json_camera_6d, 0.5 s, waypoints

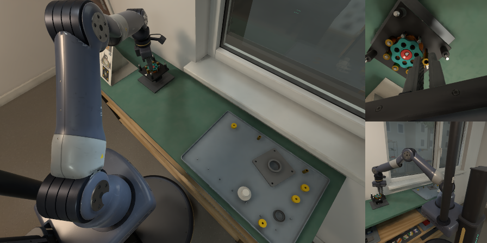R -157 -272 836, 8 51 85, 25 82 -51, 11. Base. Camera 691, -7 -51 -86
{"arm": {"position": [-0.157, -0.272, 0.836], "rotation": [0.966, -0.251, 0.064, 0.248, 0.821, -0.515], "gripper": 0.011}, "base": [0.000, 0.000, 0.000]}

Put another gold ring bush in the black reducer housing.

{"arm": {"position": [-0.155, -0.261, 0.855], "rotation": [0.966, -0.251, 0.064, 0.248, 0.821, -0.514], "gripper": 0.000}, "base": [0.000, 0.000, 0.000]}
